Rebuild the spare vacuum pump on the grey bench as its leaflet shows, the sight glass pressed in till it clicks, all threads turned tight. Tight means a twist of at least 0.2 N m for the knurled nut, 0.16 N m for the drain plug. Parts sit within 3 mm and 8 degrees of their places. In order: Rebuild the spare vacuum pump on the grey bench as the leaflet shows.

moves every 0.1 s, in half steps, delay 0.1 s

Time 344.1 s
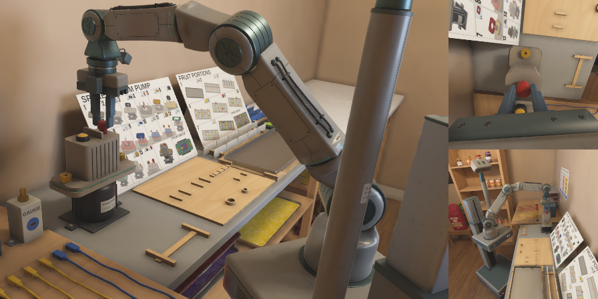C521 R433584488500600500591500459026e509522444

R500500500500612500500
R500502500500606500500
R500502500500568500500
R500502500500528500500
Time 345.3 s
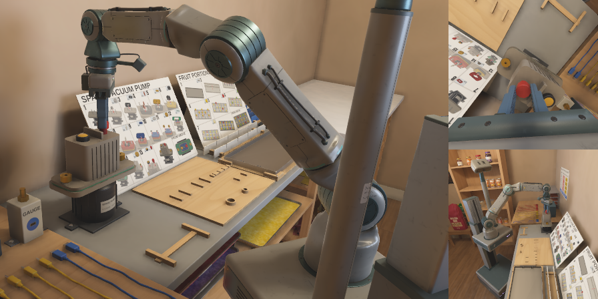C521 R433584488500600500514500401026e505525438

R502502501500502500534
hold
R500500500
hold
R500490500
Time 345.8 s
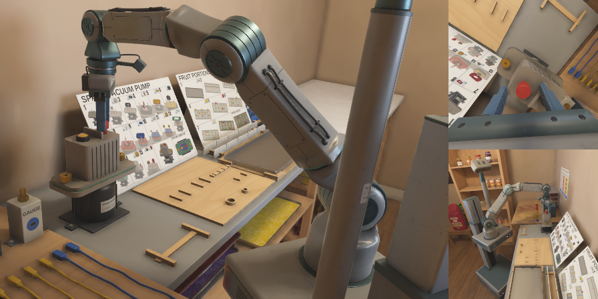C521 R433584488500600500513500401060e506525438

R502472501
R511452496
R527438486
R542434474
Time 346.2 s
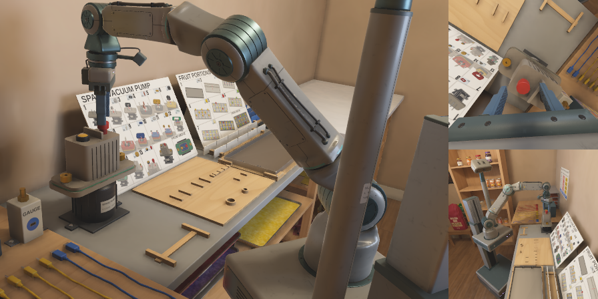C521 R434577487500600500513500401060e508522438

R554436467
R554448467
R551462469
R541478476
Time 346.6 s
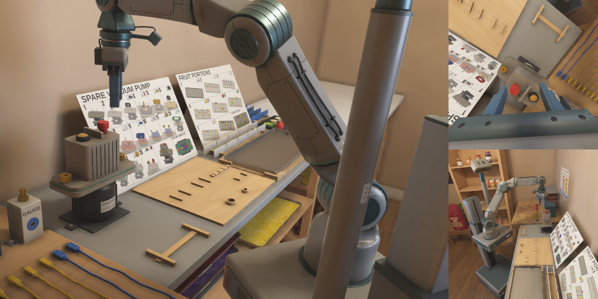C521 R445565481500600500513500401060e520513433

R529494483
R518502491
hold
hold
